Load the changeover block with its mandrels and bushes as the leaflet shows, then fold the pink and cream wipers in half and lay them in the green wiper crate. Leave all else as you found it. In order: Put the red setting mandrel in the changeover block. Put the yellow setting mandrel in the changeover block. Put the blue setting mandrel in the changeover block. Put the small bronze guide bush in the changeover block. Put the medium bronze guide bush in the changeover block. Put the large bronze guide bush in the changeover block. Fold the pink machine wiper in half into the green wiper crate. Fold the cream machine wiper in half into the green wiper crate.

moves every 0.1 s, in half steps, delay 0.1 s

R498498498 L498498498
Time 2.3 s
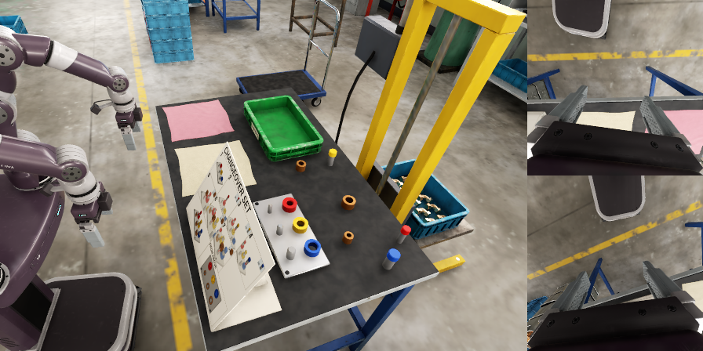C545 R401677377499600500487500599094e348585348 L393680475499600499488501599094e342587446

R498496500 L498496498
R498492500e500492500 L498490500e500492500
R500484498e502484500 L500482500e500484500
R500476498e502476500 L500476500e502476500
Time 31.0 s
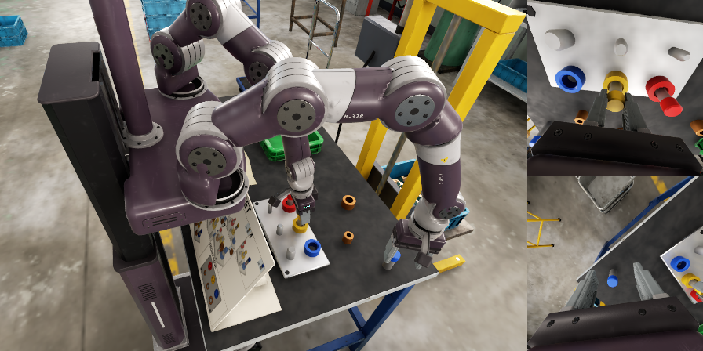C545 R593671355500600500402500519064e553555356 L539697408517598504475500597029e505576418

R514522535500522500496 L498496502
R524532551500528500500 L498476502
R527540563500532500500 L498452502500502500525
R531548571500534498500 L498444506494510504500
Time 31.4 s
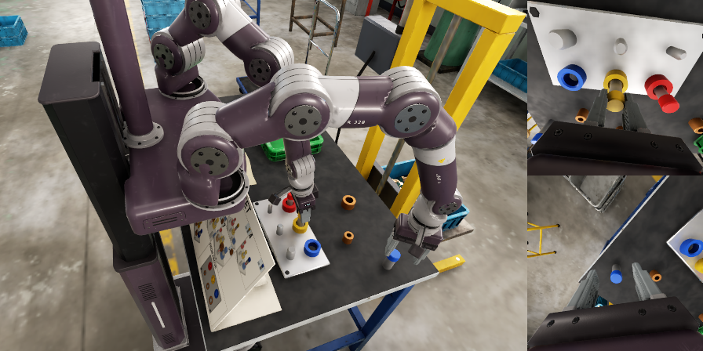C545 R597677363499600500406499535060e556561360 L539694408517599504475500597030e505574418

R529552569500534498496 L497448512490518508512
R522544549500530498500 L503458530493522512500
R513534527500526498500 L506468548499524514500
R505522512502518498500 L505474566503526514500
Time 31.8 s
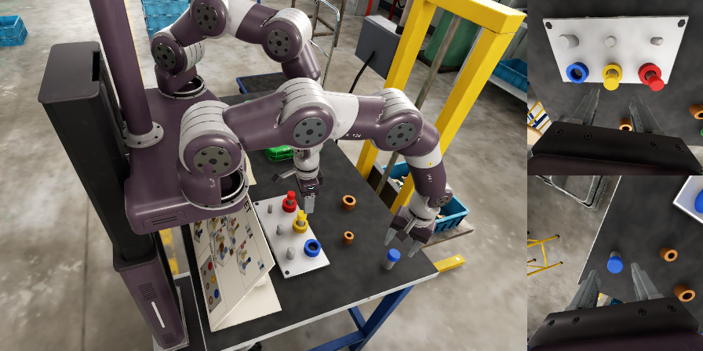C545 R603688375499600499418500557056e558575369 L540683412510599497488504599055e514560420

R500506506 L506474582505528516503
L512472595505532514500
L515474603504536506500
L517476603504536500500
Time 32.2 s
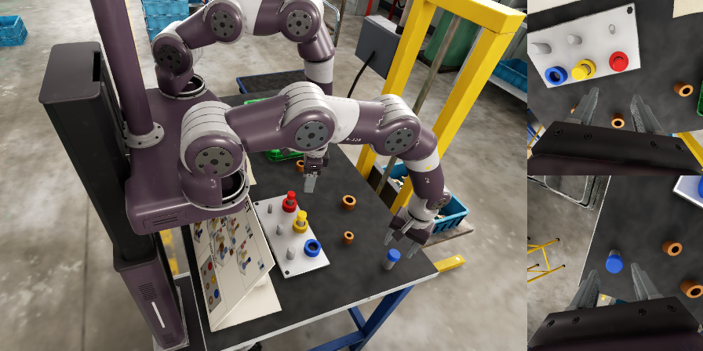C545 R603690376500600500421500561056e558578370 L542678428500600499507501600058e521554433

L519476603502536500504
L521474601502538500500
L519474601502538500500
L517476603502536500500
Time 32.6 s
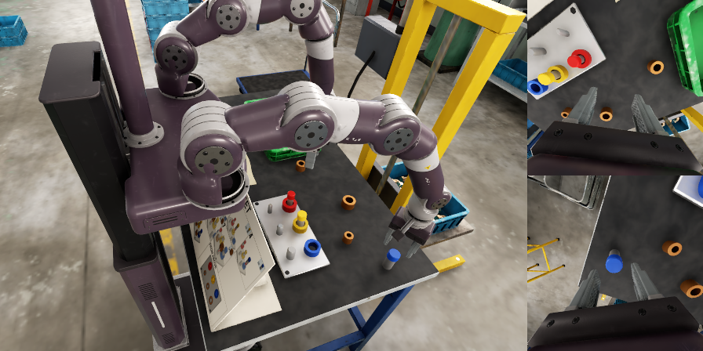C545 R603690376500600500421500561056e558578370 L548673452500600499538501592062e522551449

L517480603502532500503
L514490585502532498500
L509506556502532500500
L505510530504522500500
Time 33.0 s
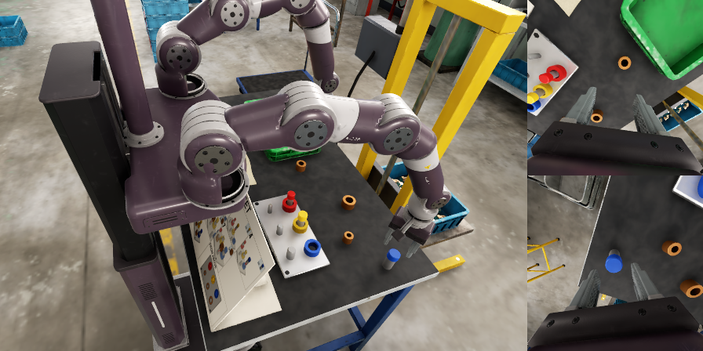C545 R603690377500600500421500561056e558578369 L551670471500600499560501580065e520550463

hold
hold
R496498500 L498498500
hold
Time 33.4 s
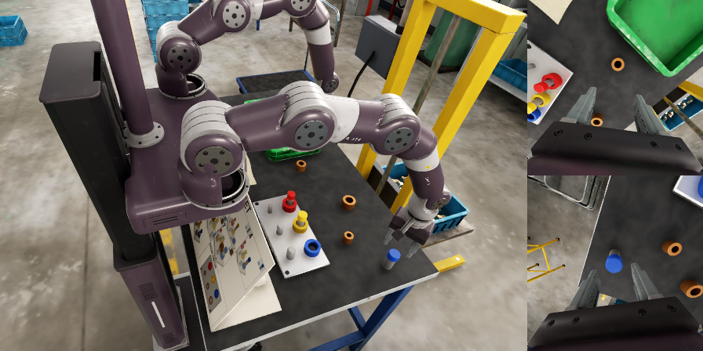C545 R603690376500600500421500561056e558578370 L552671473500600500565500576065e520552465

hold
hold
hold
R498498500
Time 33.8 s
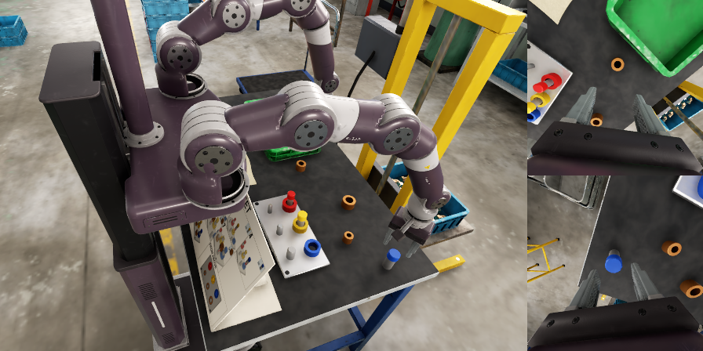C545 R603690377500600500421500561056e558578370 L552671474500600500565500576065e520552465

hold
hold
hold
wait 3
R498512498
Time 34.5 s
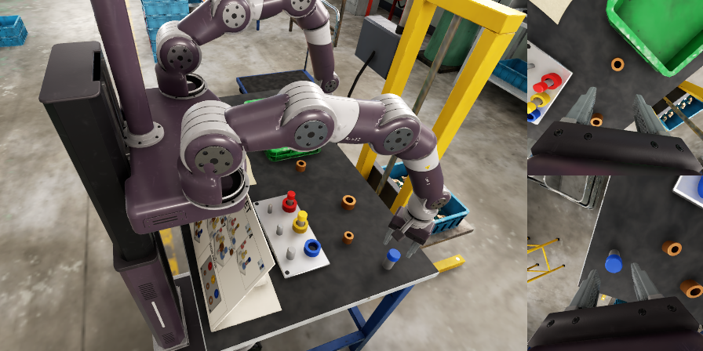C545 R603690376500600500421500561056e558578370 L552671474500600500565500576065e520552465

R498528498
R498536498
R498538498
R496534498
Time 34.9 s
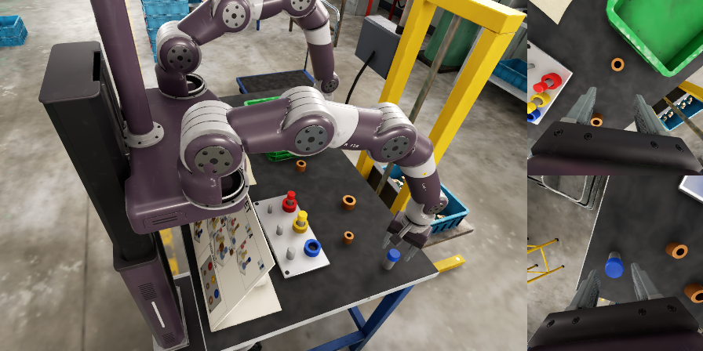C545 R603695376500600500421500561056e559584369 L552671474500600500565500576065e520552465

R496526498
R498512498
hold
R498498500
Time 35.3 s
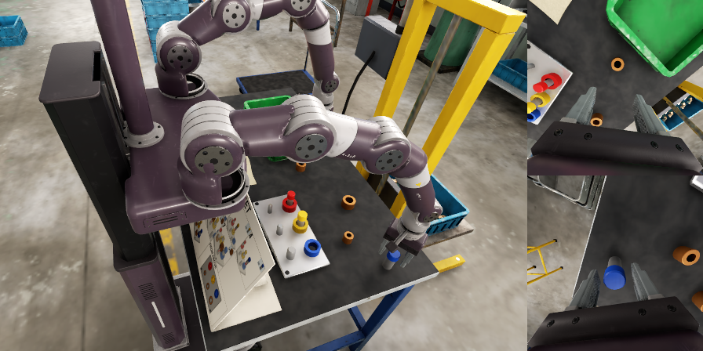C545 R603702376500600500421500561056e558590369 L552671474500600500565500576065e520552465

R498498500500500500460
R498498500500500500460
R496498500500500500460
R496498500500500500490
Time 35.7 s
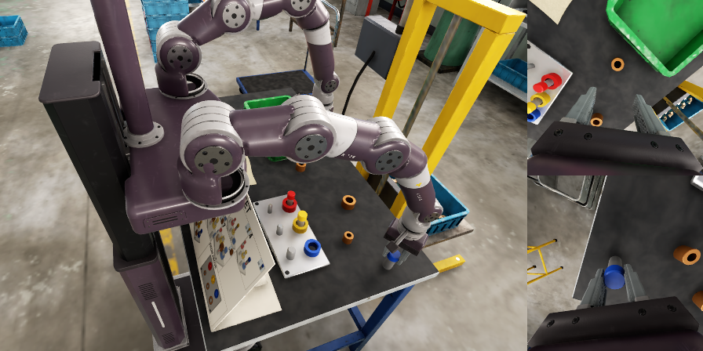C545 R603702376500600500421500561033e558590369 L552671474500600500565500576065e520552465

R496494500500500500490
R494478500500500500490
R490458504
R460450508
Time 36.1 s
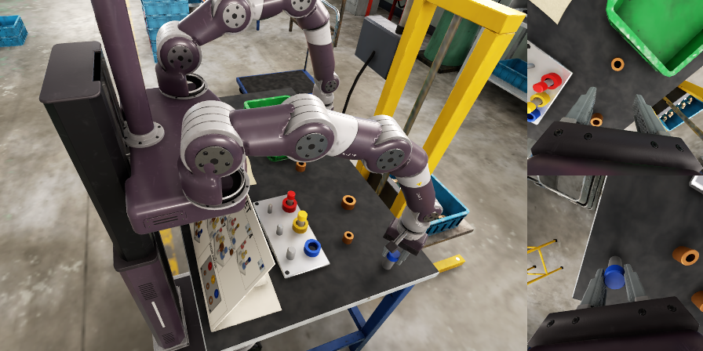C545 R603700375500600500421500561033e558588369 L552671474500600500565500576065e520552465

R427454515
R405466520
R397478519
R395484519
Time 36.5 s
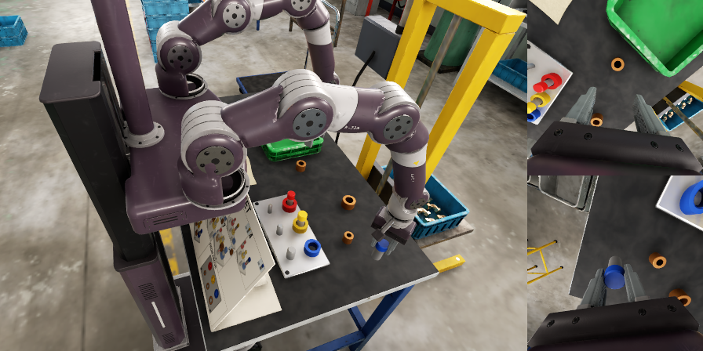C545 R590691378501600500421501561033e556571372 L552671474500600500565500576065e520552465

R395486519
R395488521
R395488521
R397490521
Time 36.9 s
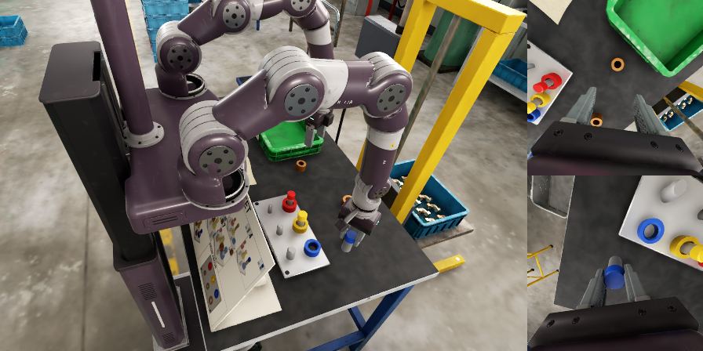C545 R567689382501600500421501561033e550562378 L552671474500600500565500576065e520552465

R405496518e486490539 Le498502500
R431506511e497506532
R458514506e497518520
R480510503e500514508
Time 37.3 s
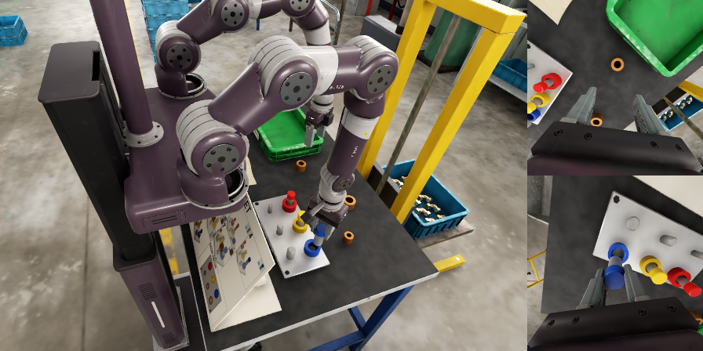C545 R548688386501600499421501561033e546560385 L552671474500600500565500576065e520552465

R494502502
hold
hold
R498498498
R500502498
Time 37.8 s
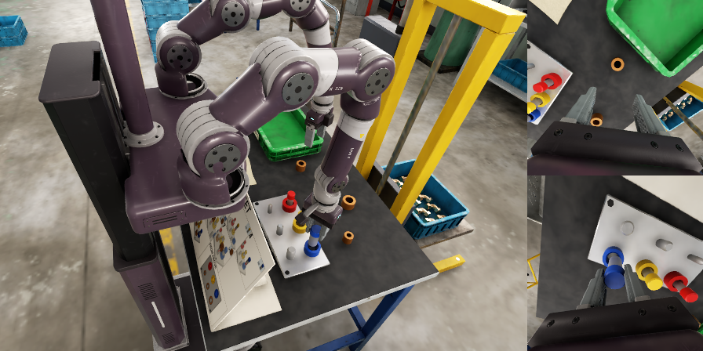C545 R546690387500600500421500561033e546561387 L552671474500600500565500576065e520552465

R500506496
R500506494
R500506494
R498506496
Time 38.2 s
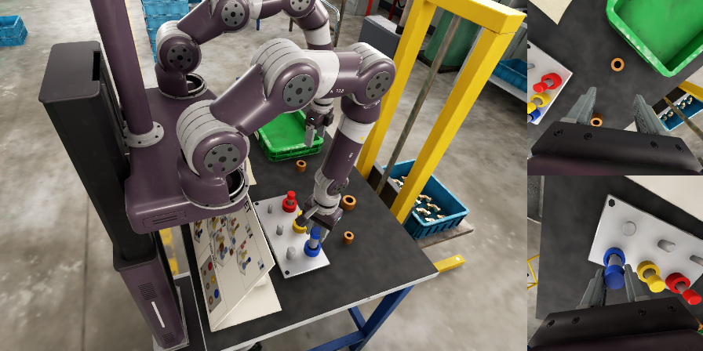C545 R546691386500600500421500561033e547563386 L552671474500600500565500576065e520552465

R498508498
R500508500
R498508500
R498508500
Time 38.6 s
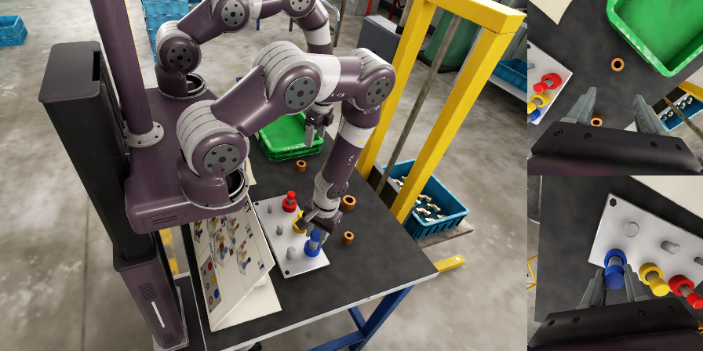C545 R546694385500600500421500561033e548565386 L552671474500600500565500576065e520552465

R498508500
R498508500
R498508500
R498508500
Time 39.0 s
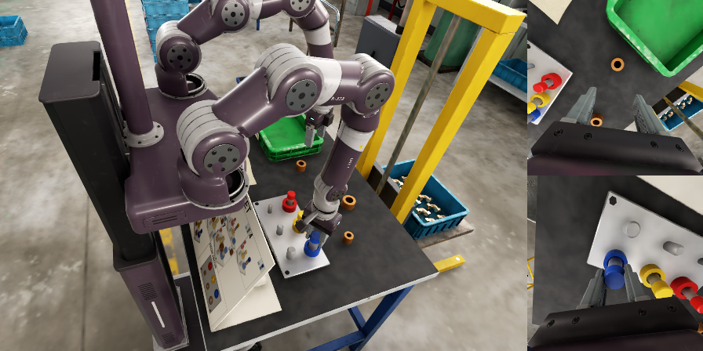C545 R546696385500600500421500561033e548568386 L552671474500600500565500576065e520552465

R498506500
R498502500
R498502500
R498504500
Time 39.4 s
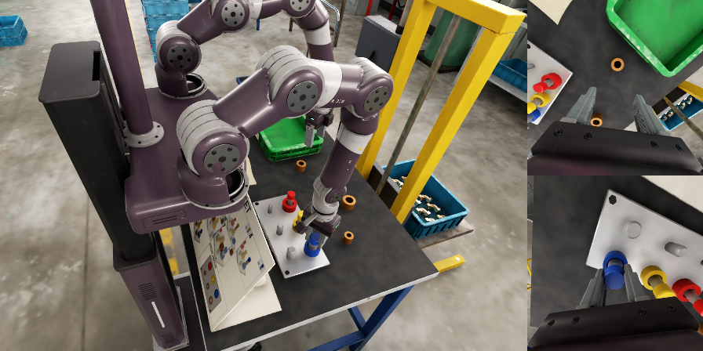C545 R546698385500600499421501561033e548570386 L552671474500600500565500576065e520552465

hold
R500498500
hold
hold
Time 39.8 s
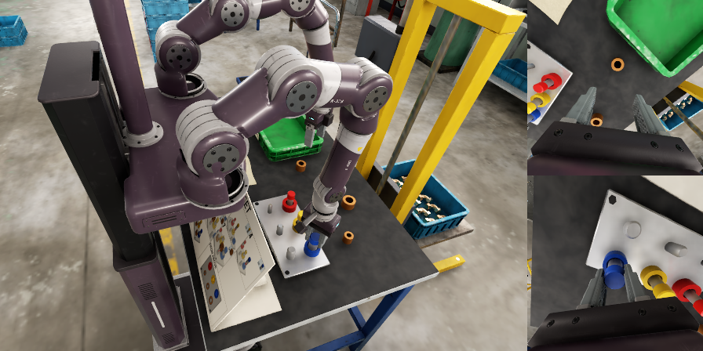C545 R546698385500600499421501561033e548570386 L552671474500600500565500576065e520552465

hold
hold
hold
R498498500500500500523
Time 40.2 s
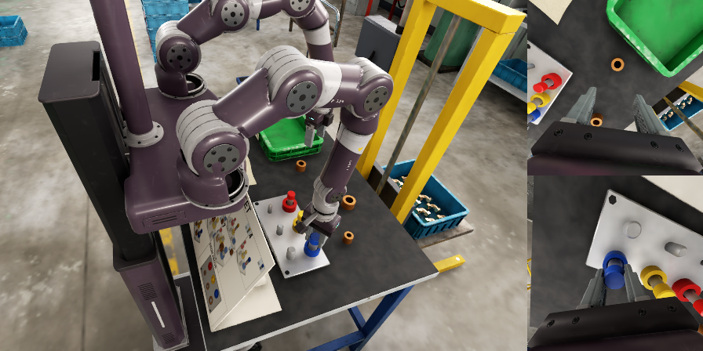C545 R546698385500600499421500561033e548570386 L552671474500600500565500576065e520552465

hold
hold
hold
R498494498
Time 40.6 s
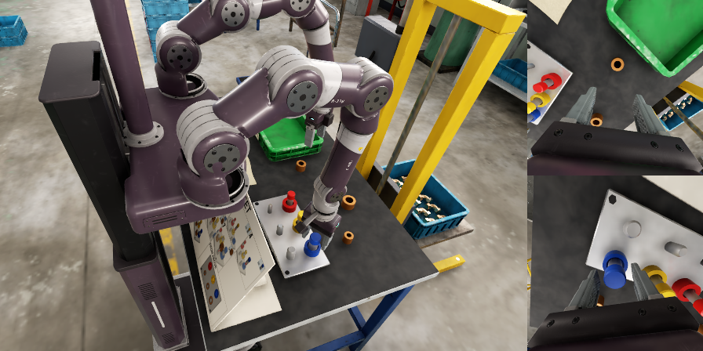C545 R546698386500600499421500561056e548570386 L552671474500600500565500576065e520552465

R498476498
R502458500
R516448507502500498500
R537450516
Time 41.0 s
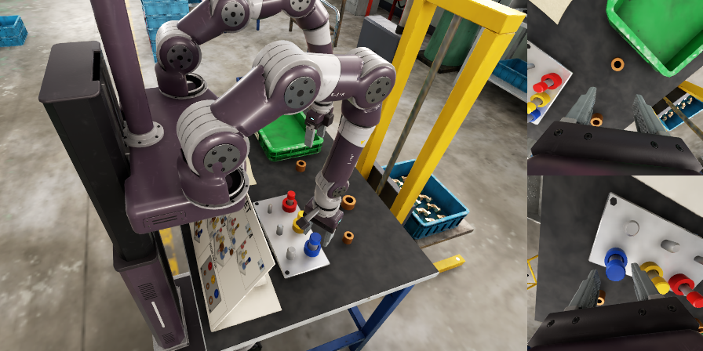C545 R547692386500600500421500561056e547565386 L552671474500600500565500576065e520552465

R563474523
R583498530500500502497
R589512532
R583524532
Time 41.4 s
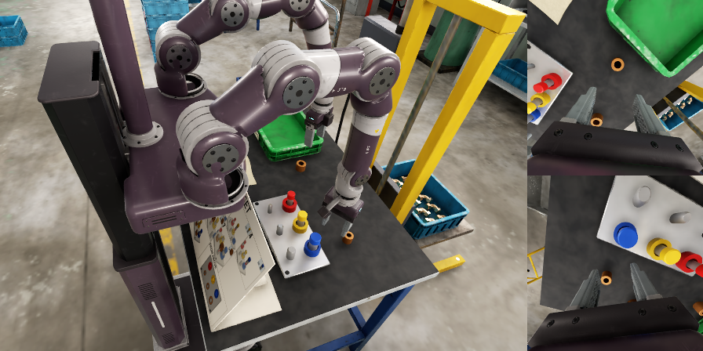C545 R562688392500600500421499561053e548560385 L552671474500600500565500576065e520552465

R567540525500500498500
R549550518
R528544509
R510532502
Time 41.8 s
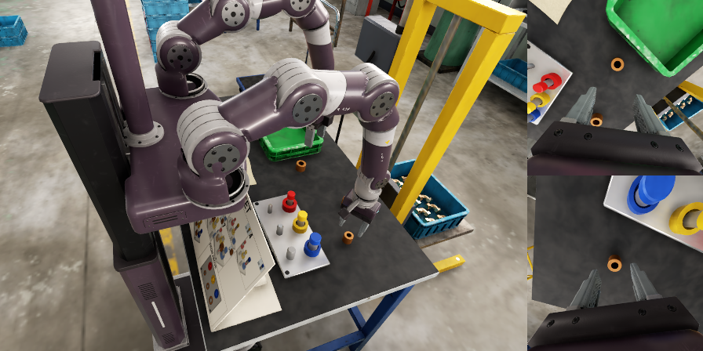C545 R576697397499600500421499561053e552572387 L552671474500600500565500576065e520552465

R500516500
R498504500
hold
hold
hold
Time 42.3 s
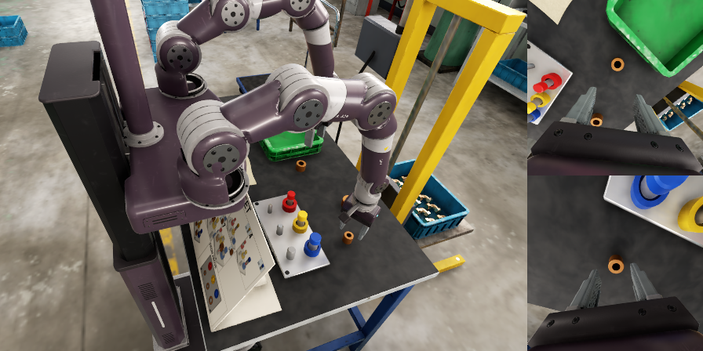C545 R577701397500600500421500561053e552577387 L552671474500600500565500576065e520552465

hold
R498498498
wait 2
R498512500
R498526500
R498532500
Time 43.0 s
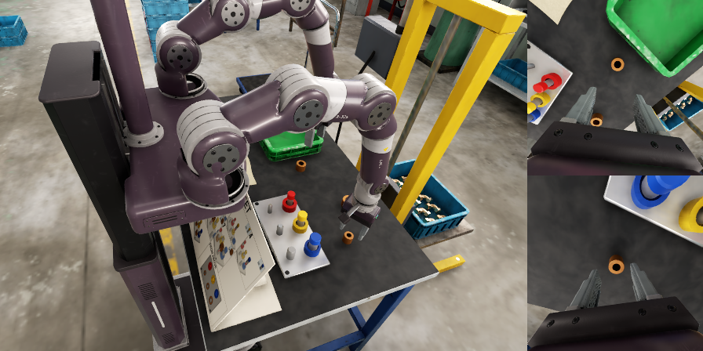C545 R577702397500600500421500561053e552578387 L552671474500600500565500576065e520552465

R498532502
R498530502
R496524500
R496512500
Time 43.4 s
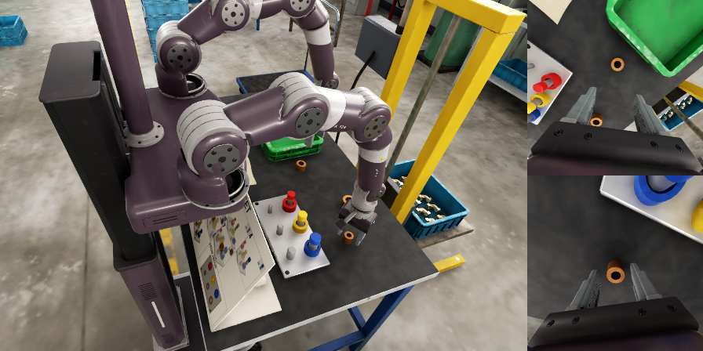C545 R577709397500600500421500561053e552586387 L552671474500600500565500576065e520552465

hold
hold
R500498500500500500460
R500498500500500500460
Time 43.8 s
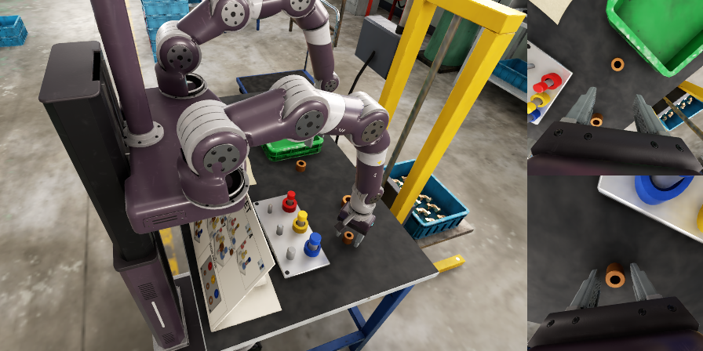C545 R576711397500600500421500561053e552588387 L552671474500600500565500576065e520552465

R498498498500500498460
R498498498500500498490
R498494500500500500490
R498476500500500500490
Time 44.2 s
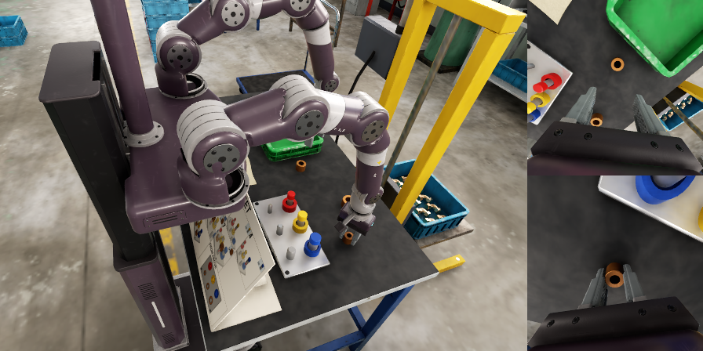C545 R577711397501600500421500561030e552588387 L552671474500600500565500576065e520552465

R496454500
R484430503498496502500
R469414511498494502500
R449416520500494500500
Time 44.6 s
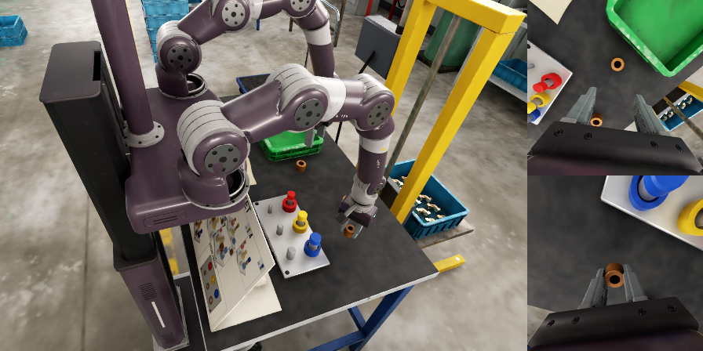C545 R575699398501600500420501560030e552578388 L552671474500600500565500576065e520552465

R431428525500496500500
R414444532500496502500
R406460536500494502500
R402476538
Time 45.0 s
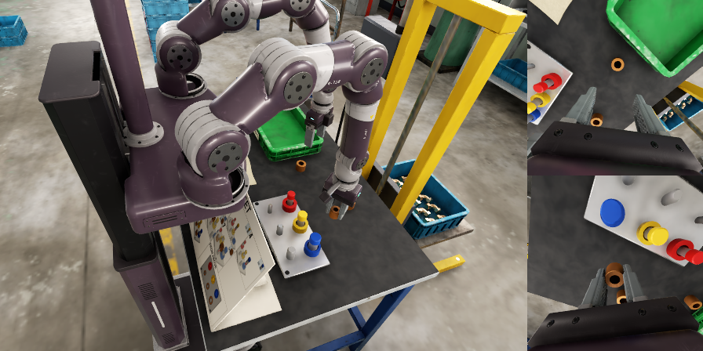C545 R559685404501600500418501557030e544560394 L552671474500600500565500576065e520552465

R398484539502496502500e457478558 Le498502500
R396492541502496502500
R396500539500496502500
R398508537498496500500e428508553 Le502502500
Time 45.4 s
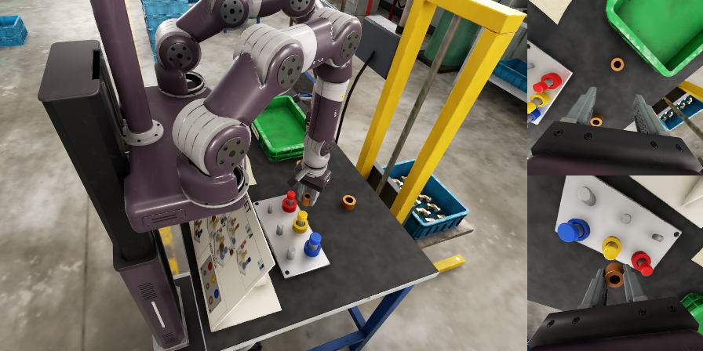C545 R538682413501600500416500555030e534554405 L552671474500600500565500576065e520552465

R400516538500496500500
R410534534500496502500
R429548529502496502500
R455550518502496502500
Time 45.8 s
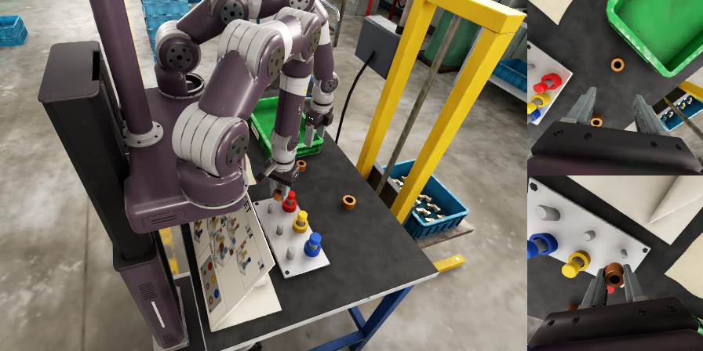C545 R518688420501600499415501552030e518559417 L552671474500600500565500576065e520552465

R482540507502496500500
R494522500
R498506498
hold
